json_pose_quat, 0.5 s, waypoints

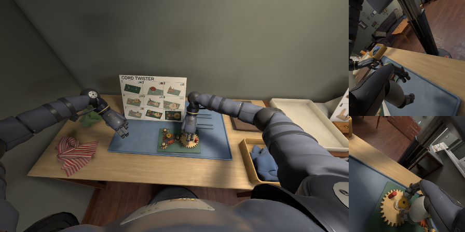R 436 -138 83, 1 2 -100, -94 33 0, 34, tips 15 23 124, 24 71 125, 6 72 125, -10 41 66, -21 40 59. L 460 240 145, 0 0 -100, 64 77 0, 38, tips 15 -21 124, 24 -73 126, 6 -74 125, -10 -41 66, -21 -39 60. Camera 125 -9 691, 60 -7 -79, -12 -99 0
{"right": {"position": [0.436, -0.138, 0.083], "rotation": [0.007, -0.578, 0.816, 0.005], "gripper": 0.034, "thumb": [0.015, 0.023, 0.124], "index": [0.024, 0.071, 0.125], "middle": [0.006, 0.072, 0.125], "ring": [-0.010, 0.041, 0.066], "little": [-0.021, 0.040, 0.059]}, "left": {"position": [0.460, 0.240, 0.145], "rotation": [0.003, -0.341, -0.940, -0.001], "gripper": 0.038, "thumb": [0.015, -0.021, 0.124], "index": [0.024, -0.073, 0.126], "middle": [0.006, -0.074, 0.125], "ring": [-0.010, -0.041, 0.066], "little": [-0.021, -0.039, 0.060]}}

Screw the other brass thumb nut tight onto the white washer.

{"right": {"position": [0.435, -0.137, 0.075], "rotation": [0.003, -0.827, 0.562, 0.002], "gripper": 0.033, "little": [-0.021, 0.039, 0.059]}, "left": {"index": [0.023, -0.073, 0.125], "ring": [-0.010, -0.041, 0.065], "little": [-0.022, -0.039, 0.059]}}
